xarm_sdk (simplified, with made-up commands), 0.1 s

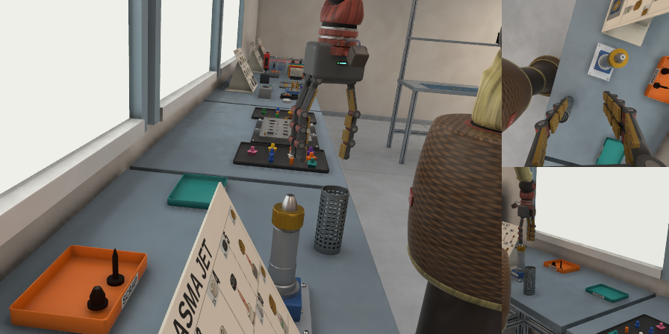R 399 261 256, 0 1 -100, 86 51 1, 76. Camera 349 1022 460, 21 -92 -31, -97 -25 8
arm.set_servo_cartesian([399.5, 261.0, 256.1, 179.7, -0.3, 120.8])
arm.set_gripper_position(487)

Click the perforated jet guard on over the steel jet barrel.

arm.set_servo_cartesian([383.8, 201.0, 235.7, 180.0, 0.4, 123.8])
